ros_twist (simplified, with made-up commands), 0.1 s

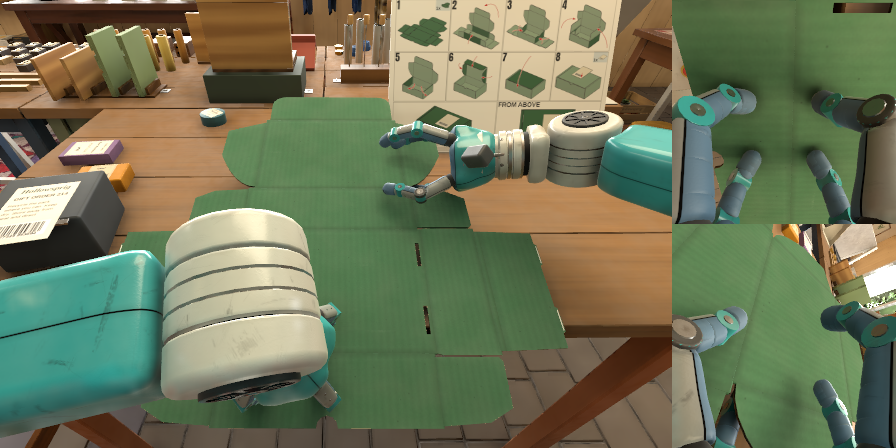R 558 -83 88, 29 92 -28, 94 -22 25, 72, tips 0 -42 123, 42 0 123, 0 43 123, -43 0 123. L 319 43 4, 34 0 -94, 67 70 24, 56, tips 0 35 123, 35 0 123, 0 -35 123, -35 0 123. Base. Head 0 42. Camera 160 0 334, 74 0 -67, 0 -100 0

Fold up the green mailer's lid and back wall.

right_twist: {linear: {x: -0.041, y: 0.008, z: -0.009}, angular: {x: -0.20, y: -0.45, z: 0.35}}
right_gripper: {position: 0.072}
right_thumb: {thumb_x: 0.000, thumb_y: 0.000, thumb_z: 0.000}
right_index: {index_x: 0.000, index_y: 0.000, index_z: 0.000}
right_middle: {middle_x: 0.000, middle_y: 0.000, middle_z: 0.000}
right_ring: {ring_x: 0.000, ring_y: 0.000, ring_z: 0.000}
left_twist: {linear: {x: 0.028, y: -0.009, z: 0.089}, angular: {x: -0.01, y: 0.40, z: 0.00}}
left_gripper: {position: 0.057}
left_thumb: {thumb_x: 0.000, thumb_y: 0.000, thumb_z: 0.000}
left_index: {index_x: 0.000, index_y: 0.000, index_z: 0.000}
left_middle: {middle_x: 0.000, middle_y: 0.000, middle_z: 0.000}
left_ring: {ring_x: 0.000, ring_y: 0.000, ring_z: 0.000}
cmd_vel: {linear: {x: 0.000, y: 0.000}, angular: {z: 0.00}}
head: {pan: 0.00, tilt: 0.00}
